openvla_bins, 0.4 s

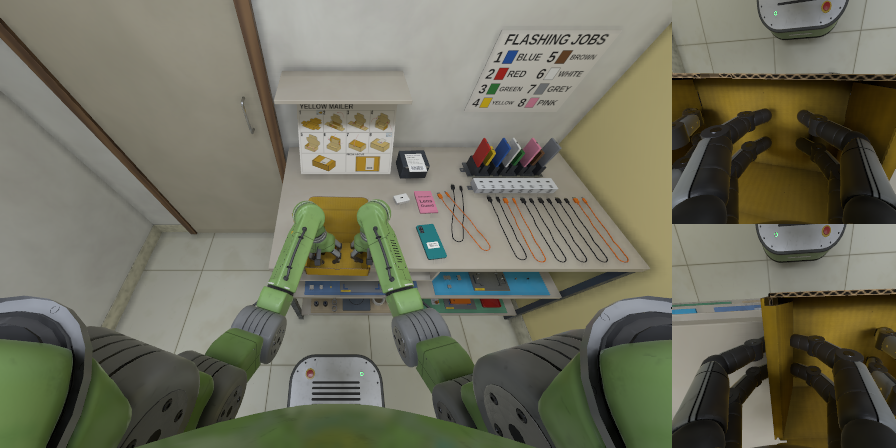R 104 117 856, 0 56 83, -100 -2 2, 14, tips 18 -16 144, 18 13 143, -18 13 142, -18 -16 144. L -28 119 860, 19 55 81, -98 6 19, 27, tips 18 22 146, 18 -22 147, -18 -22 146, -18 22 147. Base. Head 0 56. Camera 800, 0 -56 -83

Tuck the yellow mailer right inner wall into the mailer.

130 127 127 127 128 128 0 128 134 125 128 125 129 128 126 129 128 135 124 128 128 128 128 128 128 69 128 128 128 128 128 128 128 128 128 128 127 129 128 128 128 128 128
